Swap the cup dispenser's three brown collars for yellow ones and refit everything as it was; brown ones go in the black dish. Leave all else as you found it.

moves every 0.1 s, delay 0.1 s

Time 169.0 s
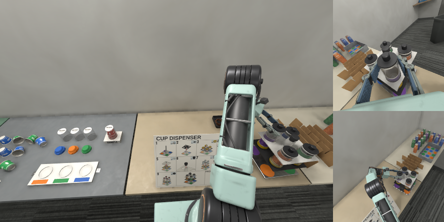C544 R643634355569543441435501424058e557551337

R500515501
R500508500
hold
hold
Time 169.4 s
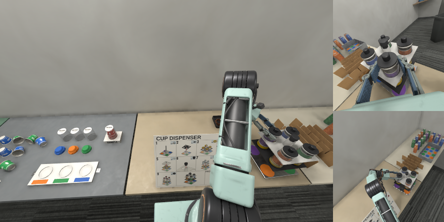C544 R643641355569543441435501424058e558556339

hold
R499500500
R499500501
R499503501
R499505500
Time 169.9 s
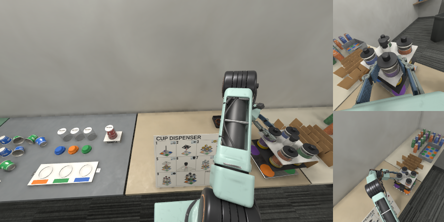C544 R643641355569543441435501424058e558556339

R500504500
hold
hold
R500499500
R500496500
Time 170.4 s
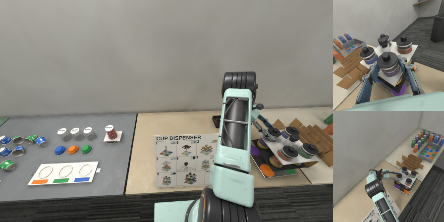C544 R643642355569543441435501424058e558557339

hold
hold
hold
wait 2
R500503500
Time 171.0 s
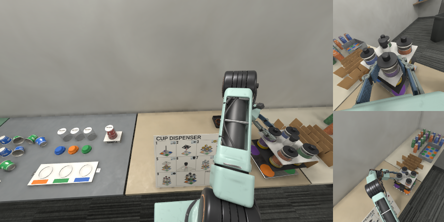C544 R643641355569543442435501424058e558556339

R500505500
R500504500
hold
hold
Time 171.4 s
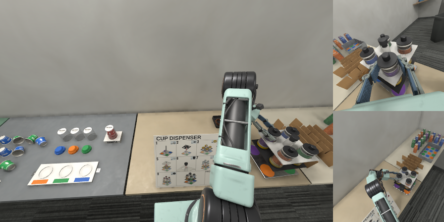C544 R643642355569542441435501424058e558557339

R500499500
R500496500
hold
hold
hold
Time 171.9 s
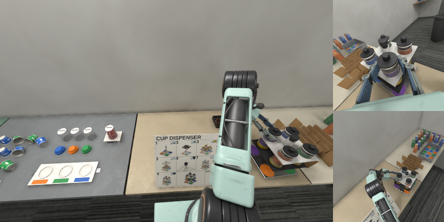C544 R643641355569543442435501424058e558556339

hold
R499500500
R499503500
R500505501
R500504501
hold
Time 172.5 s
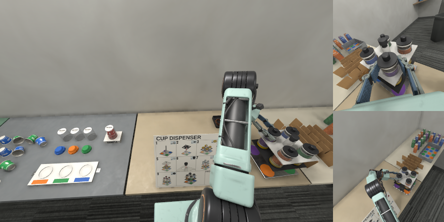C544 R643642355569543441435501424058e558556339

R500502500501500501500
hold
hold
R499499501
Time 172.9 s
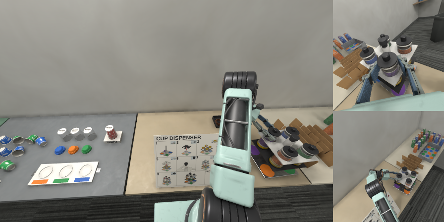C544 R643642355569543441435500424058e558556339

R499496501
hold
hold
hold
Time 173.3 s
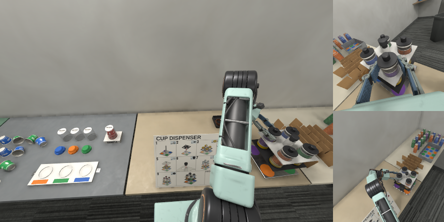C544 R643641355569543441435500424058e558555339

R500500500
hold
R500503500
R500505500
hold
R500502500
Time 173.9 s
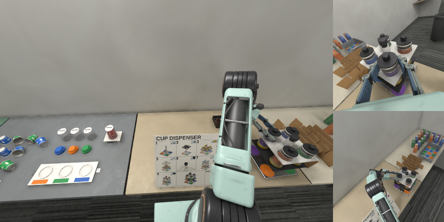C544 R643642355569543441435501424058e558556339

hold
hold
R500499500
R500496500
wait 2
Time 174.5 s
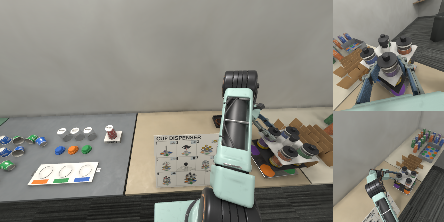C544 R643641355569544442435500424058e558555339

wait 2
R501500501
R501503501
R500505501
hold
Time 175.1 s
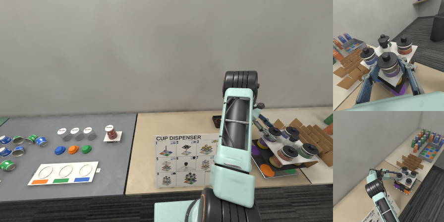C544 R643641355568543441435500424058e558556339

hold
R500499500
R500496500
hold
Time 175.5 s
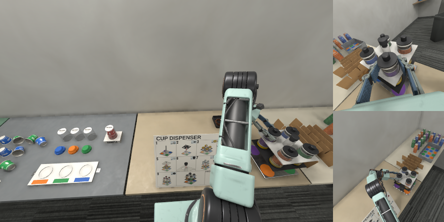C544 R643642355569543441435500424058e558556339

hold
hold
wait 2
R500503500
R500505500
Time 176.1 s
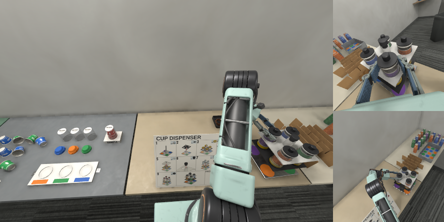C544 R643641355569544442435500424058e558555339

hold
R500502500
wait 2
R500499500
R500496500
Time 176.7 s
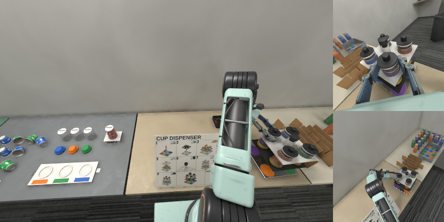C544 R643642355569543441435501424058e558556339

hold
hold
R500499500
hold
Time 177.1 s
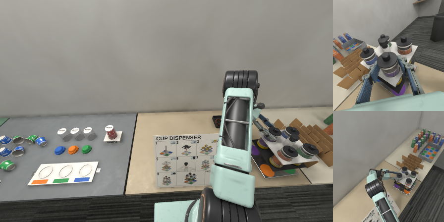C544 R643641355568544442435501424058e558555339

hold
R500500500
hold
R499501500
R499502500
R499504500
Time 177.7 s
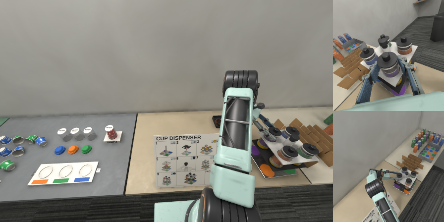C544 R643641355569544442435501424058e558555339

R500504500
R500503500
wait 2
R500499500
R500496500
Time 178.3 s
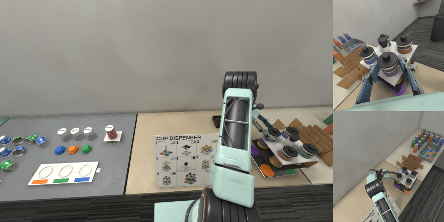C544 R643642355569543441435500424058e558556339

hold
hold
R500499500
hold
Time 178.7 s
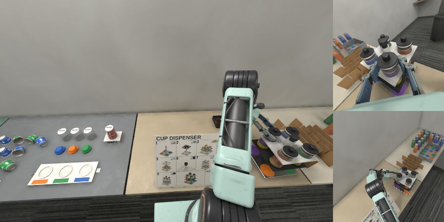C544 R643641355569544442435501424058e558555339

hold
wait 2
R500501501
R500503501
R500506501
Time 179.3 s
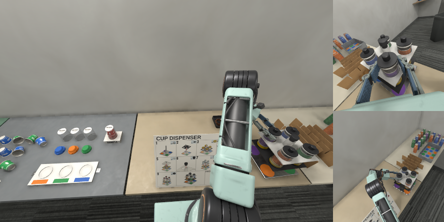C544 R643641355568543441435500424058e558555339

hold
hold
R500499500
R500496500
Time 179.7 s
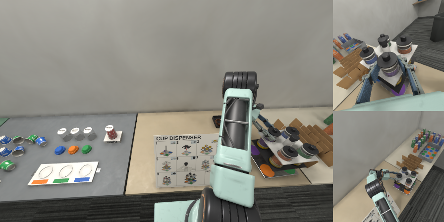C544 R643642355569543441435500424058e558556339

hold
hold
hold
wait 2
R500502500
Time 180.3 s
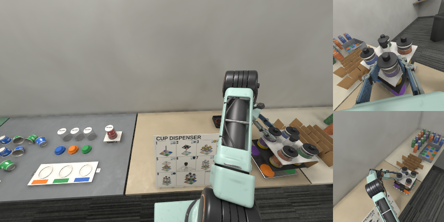C544 R643641355569544442435500424058e558555339

R500505500
hold
hold
hold
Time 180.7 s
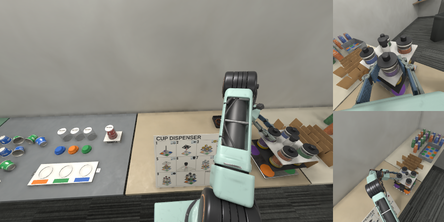C544 R643642355569543441435501424058e558556339

R500503500
R500504500
R500505500501500500500
R500506500501500500518
hold
R501505500
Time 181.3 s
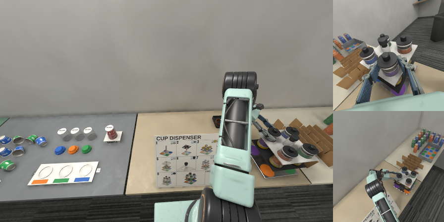C544 R643643356569543441435501424060e559557340

hold
hold
hold
R493496505
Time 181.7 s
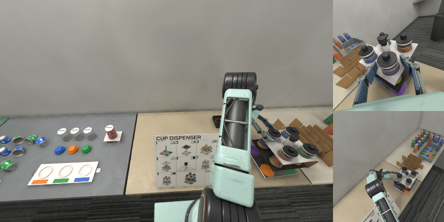C544 R643644355569544442435501424076e559557339

R486491511499500500500
R478484519
R474479523499501500540
R471473524500501500540
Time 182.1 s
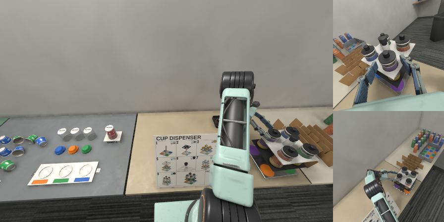C544 R638640360569543442435500424076e556556340

R471469524500500500540
R473469522500500500540
R477473519500500500539
R484480514
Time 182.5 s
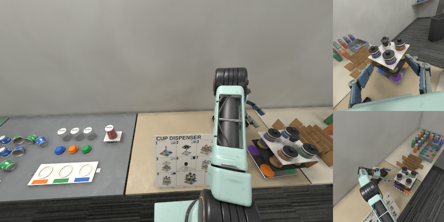C544 R626628370568543441435501424112e550553340

R490487509
R495495504
hold
R500500500
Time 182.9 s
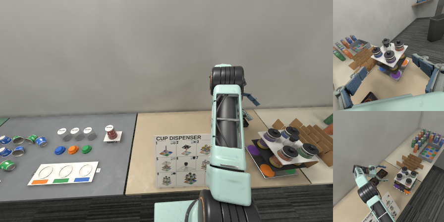C544 R621621375568544442435501424138e547553340

hold
hold
hold
hold
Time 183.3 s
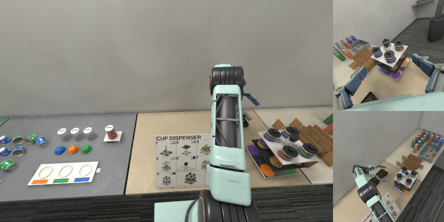C544 R620621375568543441435501424138e547553340

hold
hold
hold
hold
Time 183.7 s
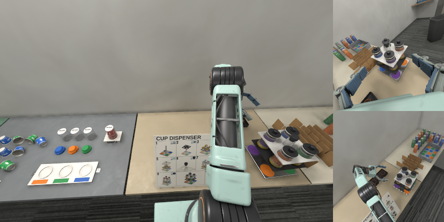C544 R620621375568543441435501424138e547553340

done
